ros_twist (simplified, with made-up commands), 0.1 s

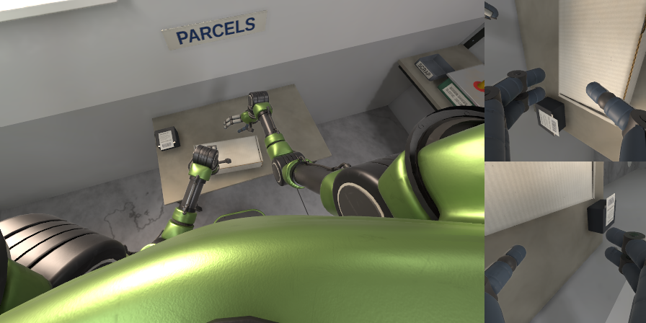R 599 -67 991, 5 74 -67, 2 67 74, 88, tips 0 -53 146, 12 52 147, -12 52 147. L 452 56 1015, 67 -7 -74, -73 8 -68, 44, tips 0 32 145, 12 -30 147, -12 -29 146. Base. Head -12 69. Camera 89 -12 1814, 35 -7 -93, -20 -98 0

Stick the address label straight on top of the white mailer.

right_twist: {linear: {x: 0.000, y: 0.000, z: 0.000}, angular: {x: 0.00, y: 0.00, z: 0.00}}
right_gripper: {position: 0.087}
right_thumb: {thumb_x: 0.000, thumb_y: 0.000, thumb_z: 0.000}
right_index: {index_x: 0.000, index_y: 0.000, index_z: 0.000}
right_middle: {middle_x: 0.000, middle_y: 0.000, middle_z: 0.000}
left_twist: {linear: {x: 0.099, y: 0.212, z: -0.074}, angular: {x: -0.03, y: -0.43, z: 0.20}}
left_gripper: {position: 0.030}
left_thumb: {thumb_x: 0.000, thumb_y: 0.000, thumb_z: 0.000}
left_index: {index_x: 0.000, index_y: -0.012, index_z: 0.001}
left_middle: {middle_x: 0.000, middle_y: -0.012, middle_z: 0.001}
cmd_vel: {linear: {x: 0.000, y: 0.000}, angular: {z: 0.00}}
head: {pan: 0.00, tilt: 0.00}
